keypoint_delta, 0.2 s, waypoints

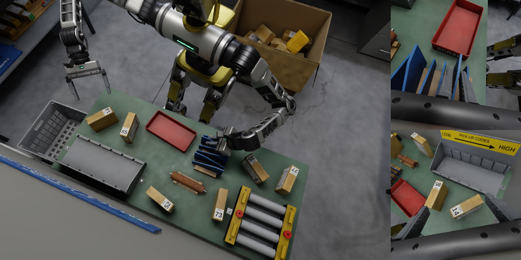R -371 765 471, 19 73 -66, -96 0 -28, 110. L 97 911 335, -63 73 27, 39 0 92, 14. Base. Camera 987, 3 92 39, 100 -4 0

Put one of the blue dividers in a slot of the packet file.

R500501500501498498501499499 L500500500494499487505499512 B500500500
